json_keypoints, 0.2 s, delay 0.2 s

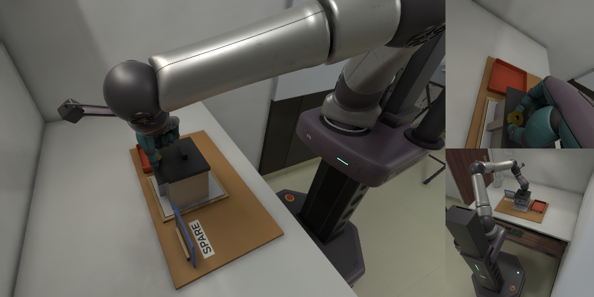R 582 -89 894, 0 1 -100, -38 -92 0, 10, tips 16 29 124, 16 63 125, 6 44 72, -10 40 64, -21 40 58. Camera 658 313 1240, -40 -66 -63, -87 50 3
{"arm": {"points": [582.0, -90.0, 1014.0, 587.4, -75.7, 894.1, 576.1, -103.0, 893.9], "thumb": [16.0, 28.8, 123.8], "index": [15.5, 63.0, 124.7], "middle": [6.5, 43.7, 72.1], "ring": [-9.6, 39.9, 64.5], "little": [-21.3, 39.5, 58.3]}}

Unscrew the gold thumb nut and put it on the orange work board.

{"arm": {"points": [582.4, -88.4, 1014.2, 576.6, -80.5, 894.1, 587.9, -97.0, 894.2], "thumb": [16.0, 40.6, 121.2], "index": [17.3, 50.0, 120.9], "middle": [6.5, 43.7, 68.3], "ring": [-9.6, 39.8, 60.6], "little": [-20.9, 40.0, 54.7]}}
